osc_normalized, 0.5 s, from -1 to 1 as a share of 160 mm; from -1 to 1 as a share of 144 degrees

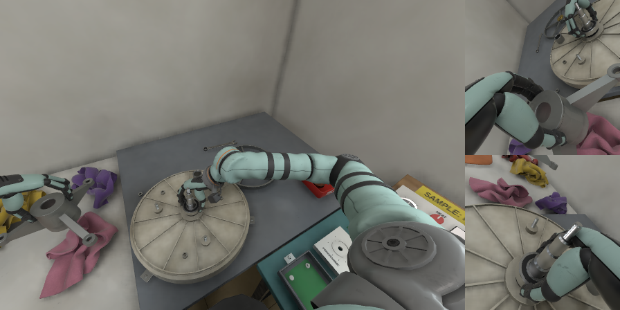R 423 -99 79, -16 24 -96, 82 57 0, 45, tips 12 10 104, 20 67 105, 5 68 105. L 492 186 192, 0 0 -100, -50 87 0, 52, tips 13 -6 104, 20 -71 106, 4 -71 105. Base. Head -30 38. Camera 116 -42 561, 62 -39 -68, -49 -87 5

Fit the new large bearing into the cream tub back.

[-0.001, 0.000, -0.040, 0.000, 0.000, 0.000, 0.26, 0.000, 0.000, 0.000, 0.000, 0.000, 0.000, 0.000, 0.000, 0.000, 0.000, 0.000, 0.000, 0.000, 0.000, 0.000, 0.07, 0.000, 0.000, 0.000, 0.000, 0.000, 0.000, 0.000, 0.000, 0.000, 0.000, 0.000, 0.000, 0.000, 0.000]
